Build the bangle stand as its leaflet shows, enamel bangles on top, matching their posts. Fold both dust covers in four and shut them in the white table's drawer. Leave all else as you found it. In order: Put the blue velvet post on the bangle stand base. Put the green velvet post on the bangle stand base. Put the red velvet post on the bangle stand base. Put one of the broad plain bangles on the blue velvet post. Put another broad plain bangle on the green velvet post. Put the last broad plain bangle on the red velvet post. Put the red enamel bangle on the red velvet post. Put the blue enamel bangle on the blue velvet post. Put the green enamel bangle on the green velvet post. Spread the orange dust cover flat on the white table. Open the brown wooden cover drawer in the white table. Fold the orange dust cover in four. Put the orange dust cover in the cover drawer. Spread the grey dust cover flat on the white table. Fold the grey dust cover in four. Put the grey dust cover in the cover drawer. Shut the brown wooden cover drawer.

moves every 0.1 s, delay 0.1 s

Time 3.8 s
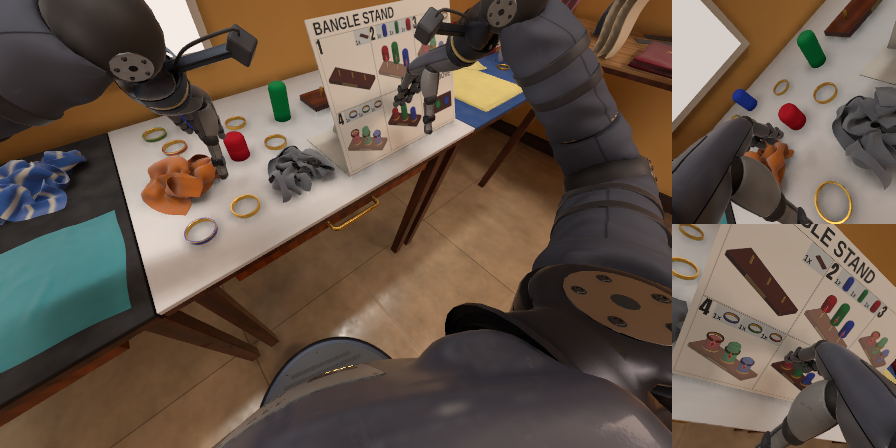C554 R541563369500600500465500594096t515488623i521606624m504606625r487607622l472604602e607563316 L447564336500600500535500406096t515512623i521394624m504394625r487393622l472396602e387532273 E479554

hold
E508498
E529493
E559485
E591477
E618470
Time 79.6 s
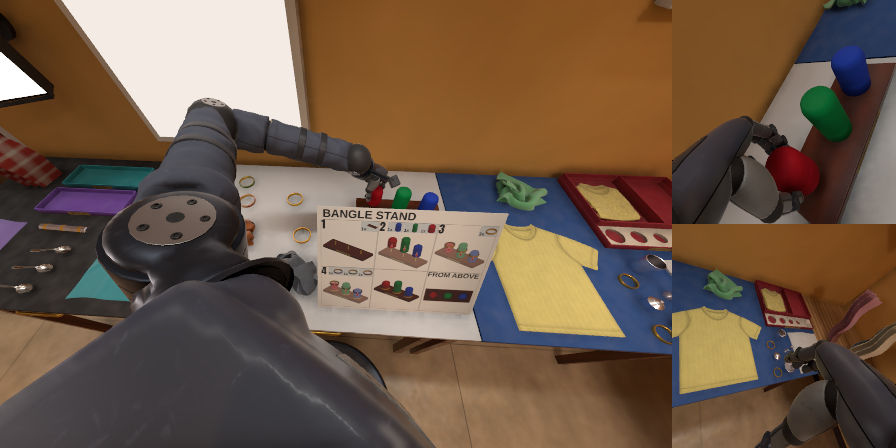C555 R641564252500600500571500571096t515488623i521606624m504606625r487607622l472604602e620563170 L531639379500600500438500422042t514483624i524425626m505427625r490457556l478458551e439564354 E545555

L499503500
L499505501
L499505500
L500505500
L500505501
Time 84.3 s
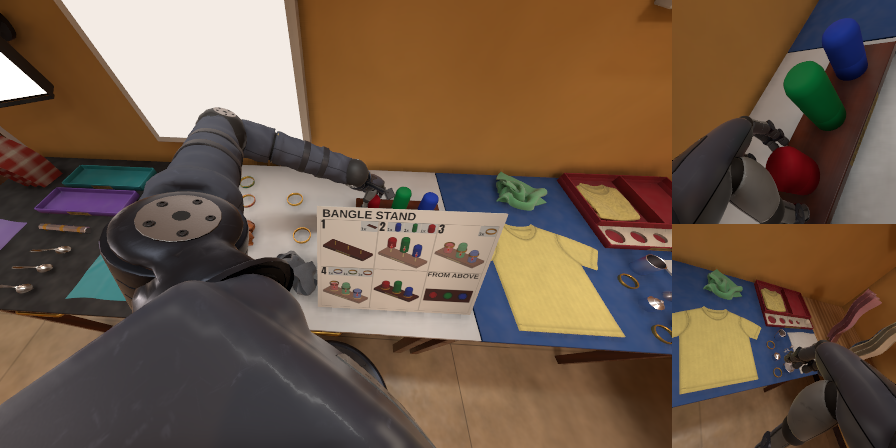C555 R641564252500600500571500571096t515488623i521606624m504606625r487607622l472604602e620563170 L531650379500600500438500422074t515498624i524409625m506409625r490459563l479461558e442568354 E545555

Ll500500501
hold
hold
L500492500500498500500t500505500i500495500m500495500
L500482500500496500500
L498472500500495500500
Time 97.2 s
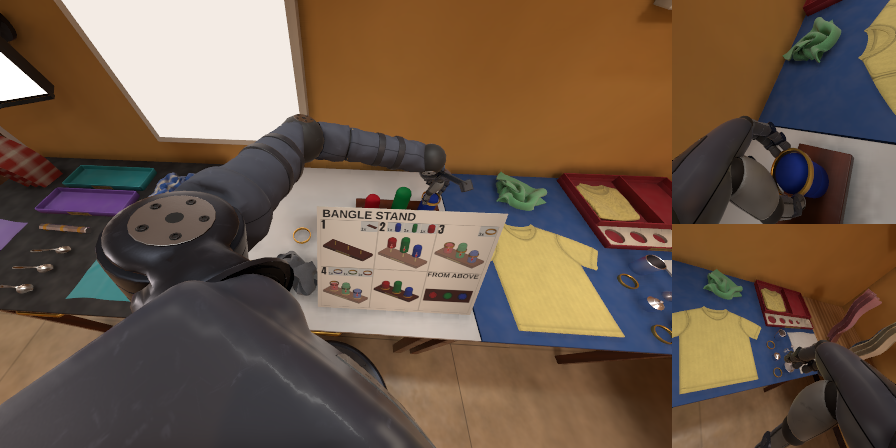C555 R641564252500600500571500571096t515488623i521606624m504606625r487607622l472604602e620564170 L579639375500600500425500433054t516488624i524418625m506419625r490457556l478458551e482572354 E545555

L500505500
L500505500
L500505500
L500505500
L500505500
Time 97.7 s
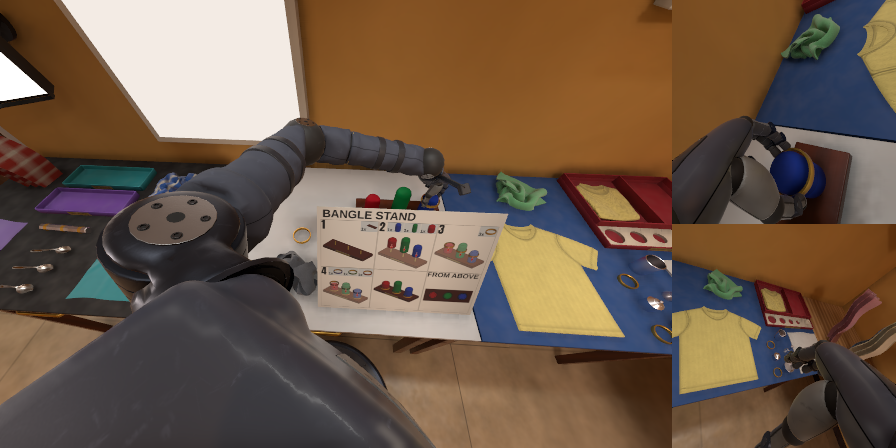C555 R641564252500600500571500571096t515488623i521606624m504606625r487607622l472604602e620564170 L579642375500600500425500433054t516488624i524418625m506419625r490457556l478458551e482573353 E545555

L499505500
L499505500t500482498
L500505500
L501505500
L500505500
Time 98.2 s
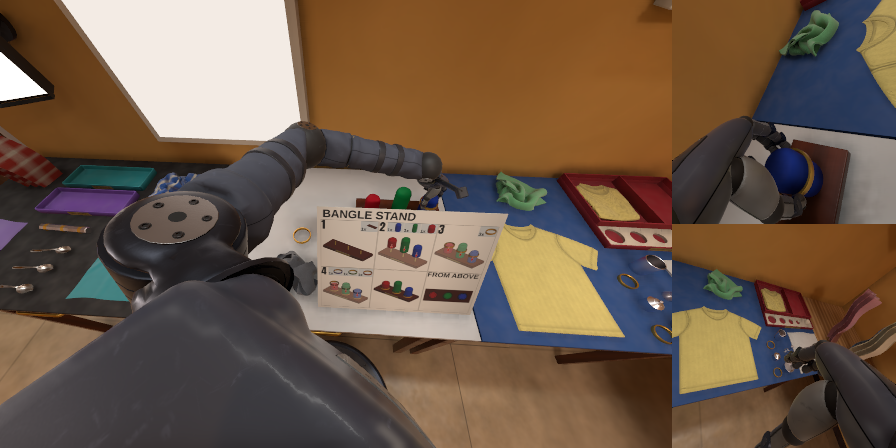C555 R641564252500600500571500571096t515488623i521606624m504606625r487607622l472604602e620564170 L579645375500600500425500433054t515488624i524418625m506419625r490457556l478458551e483575353 E545555

L500505499
L500505499e502499500
L500505500
L500504500
L500505500
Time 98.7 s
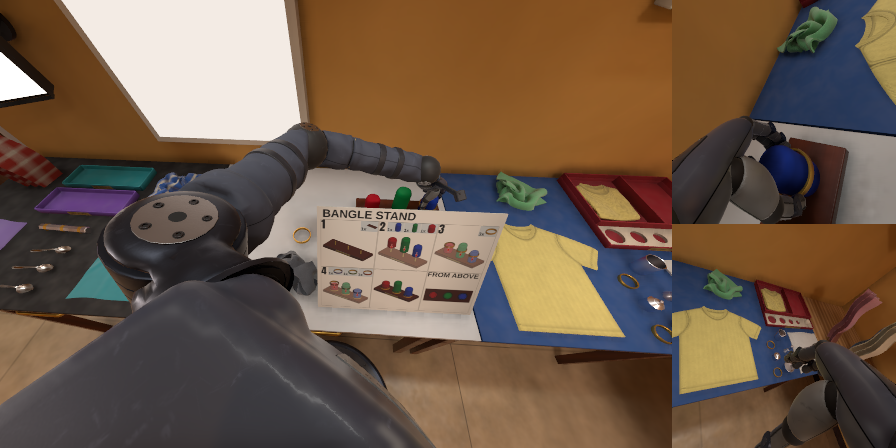C555 R641564252500600500571500571096t515488623i521606624m504606625r487607622l472604602e620563170 L579648375500600500425500433054t515488624i524418625m506419625r490457556l478458551e483575352 E545555

L499505500
hold
hold
hold
L500499500t500486498i499507499m500506499
L500497500t500495500i500502500m500502500
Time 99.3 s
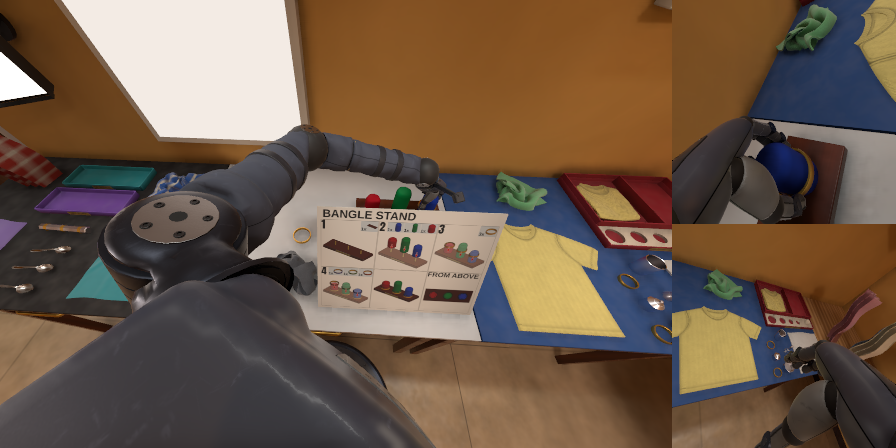C555 R641564252500600500571500571096t515488623i521606624m504606625r487607622l472604602e620563170 L578649375500600500425500433054t515488624i524418625m506419625r490457556l478458551e483576352 E545555

L501496500t500501500i500499500m500499500
L500495500t500502500i500498500m500498500
Lt500503500i500497500m500497500
L500499500t500504500i500496500m500496500
Lt500507500i500494500m500494500r500502504l501502502
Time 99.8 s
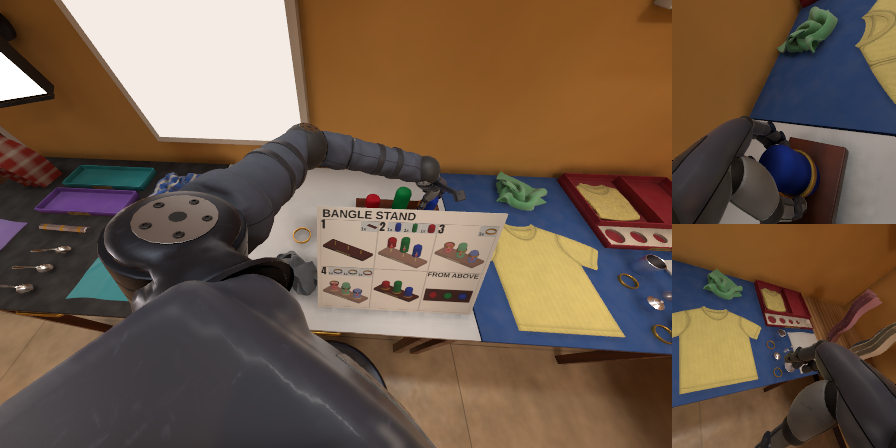C555 R641564252500600500571500571096t515488623i521606624m504606625r487607622l472604602e620563170 L579648375500600500425500433061t515491624i524415625m506416625r490457556l478458551e483575352 E545555

Lt500505500m500495500r500501503l500502505
Lr500502507l500501504
Lr500501504l500501503
L500498500t500504500i500496500m500496500l500500502
L500491500500501500500t500505500i500495500m500494500r500500502
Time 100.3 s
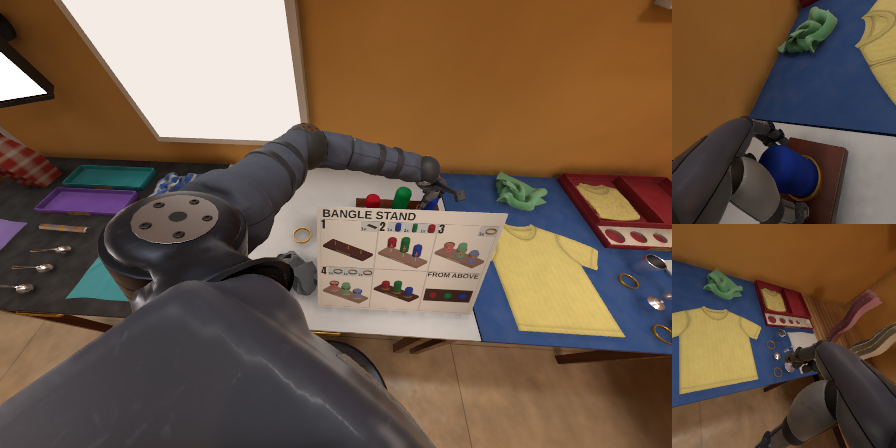C555 R641564252500600500571500571096t515488623i521606624m504606625r487607622l472604602e620563170 L579647375500600500425500433072t515497624i524409625m506410625r490460562l478461556e483575352 E545555

L500482500r500500502l501500502
L499472500500501500500r500500502l501500502
L498465500500502500500r500500502
L495463501r500500502l500500502e492479507
L491464501500502500500
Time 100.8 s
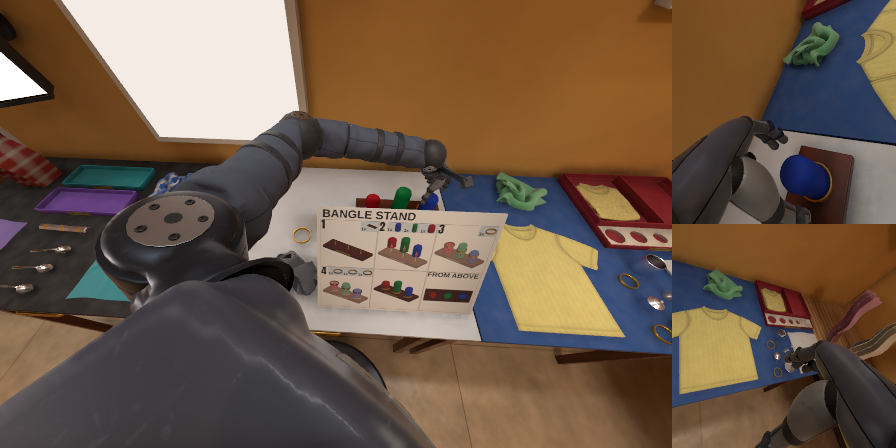C555 R641564252500600500571500571096t515488623i521606624m504606625r487607622l472604602e620563170 L578632375500600500424500435081t515501624i524405625m506405625r490460565l479461559e480567355 E545555

L482472502500502500500
L473482503500502500500
L466490505500502500500
L463496506500502500500
L463499505499502500500
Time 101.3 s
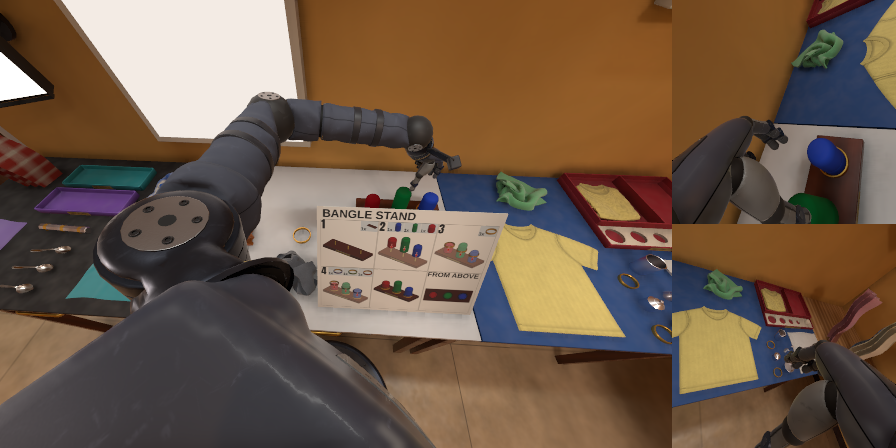C555 R641564252500600500571500571096t515488623i521606624m504606625r487607622l472604602e620563170 L563622377501600501421501438081t515501624i524405625m506405625r490460566l478461560e463562358 E545555

L463499505499502501500
L463500505500502501500
L463500504500502500500
L462501503e464493493
L462502503499501500500e466492492
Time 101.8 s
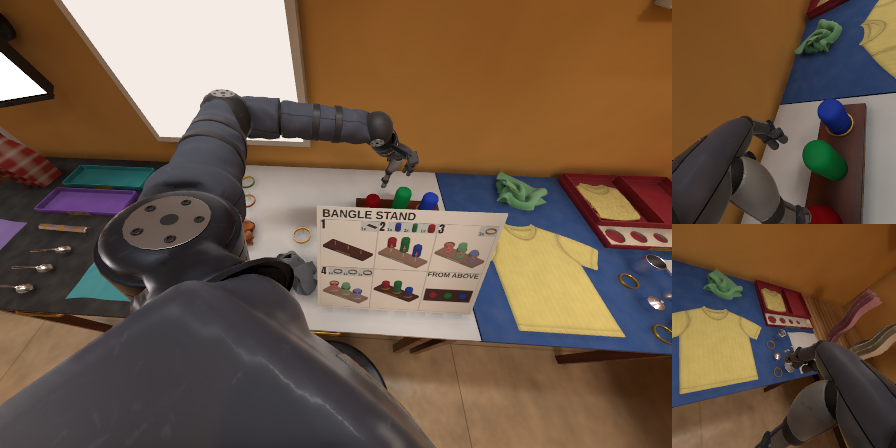C555 R641564252500600500571500571096t515488623i521606624m504606625r487607622l472604602e620564170 L540623380500600500419501441081t515501624i524405625m506405625r490460566l478461560e443560355 E545555

L463503502499502500500
L463504501500502500500
L463505500500502501500
L463505500500502501500
L463505499500502500500
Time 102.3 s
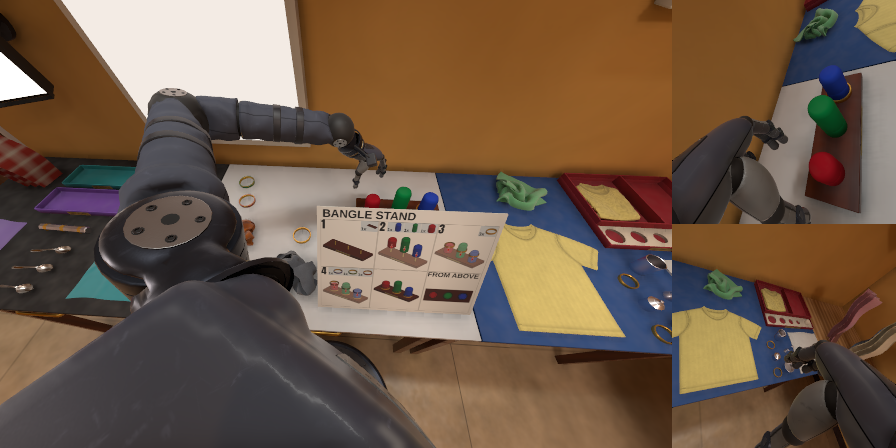C555 R641564252500600500571500571096t515488623i521606624m504606625r487607622l472604602e620563170 L521624381500600501417500444081t515501624i524405625m506405625r490460566l478461560e424557349 E545555

L463507497499502500500
L463508496499502500500
L464508495500502500500
L464508493500502500500
L465508491
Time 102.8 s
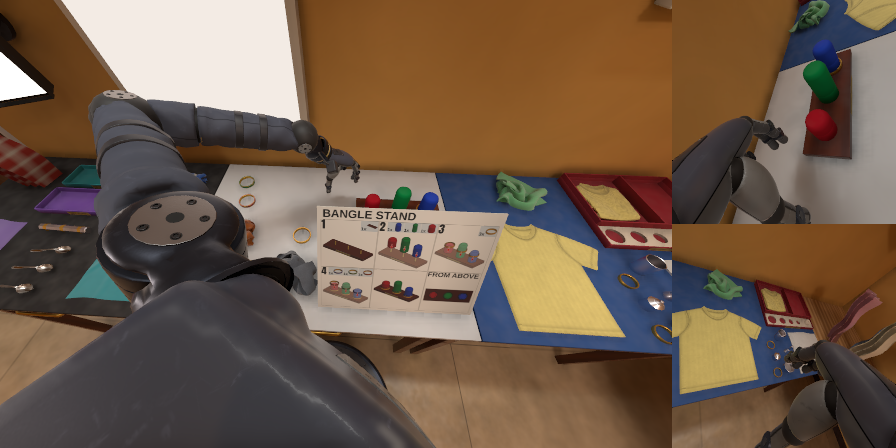C555 R641564252500600500571500571096t515488623i521606624m504606625r487607622l472604602e620563170 L500629378500600500415501447081t515501624i524405625m506405625r490460566l478461560e409553338 E545555

L466510489499501500500
L466511488500502500500
L467511486500502500500
L469512484
L471514482500502500500e486493482
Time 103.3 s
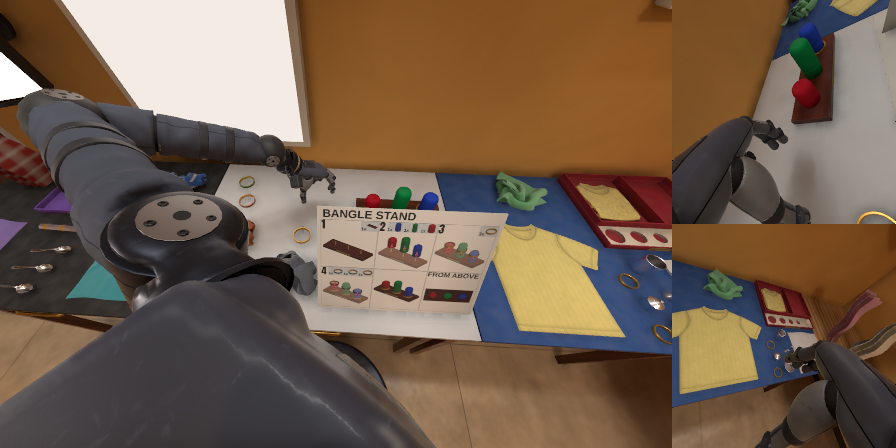C555 R641564252500600500571500571096t515488623i521606624m504606625r487607622l472604602e620563170 L482635371501600500414501450081t515501624i524405625m506405625r490460566l478461560e399547327 E545555

L474516479e489495484
L480518476499502500500e492497488
L485521474e494498492
L491521475
L494520479
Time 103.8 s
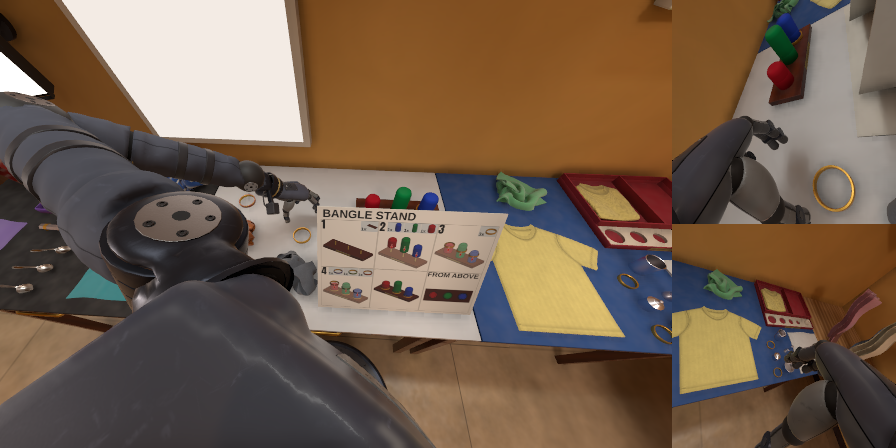C555 R641564252500600500571500571096t515488623i521606624m504606625r487607622l472604602e620564170 L471647357501600500412500452081t515501624i524405625m506405625r490460566l478461560e394547321 E545555

L497516484
L499511489
L499505495
hold
L500500500
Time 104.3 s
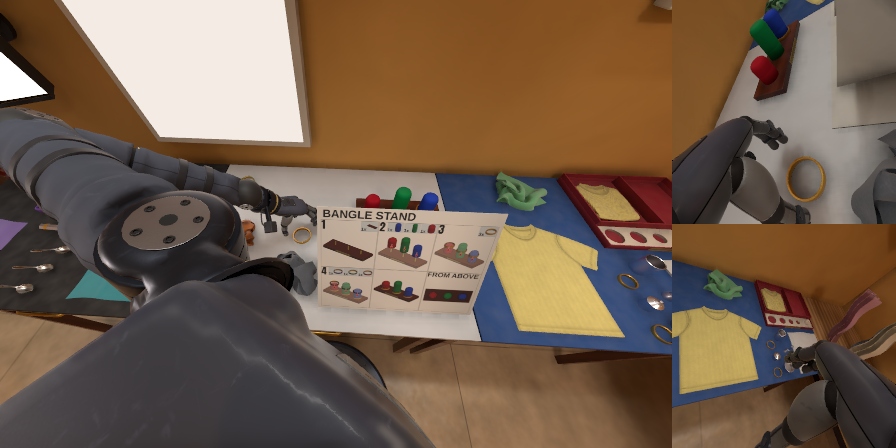C555 R641564252500600500571500571096t515488623i521606624m504606625r487607622l472604602e620564170 L470650353501600500412500452081t515501624i524405625m506405625r490460566l478461560e393550320 E545555

hold
L500501500
L500503500
L500506500
L500509500501500501500
L500511499
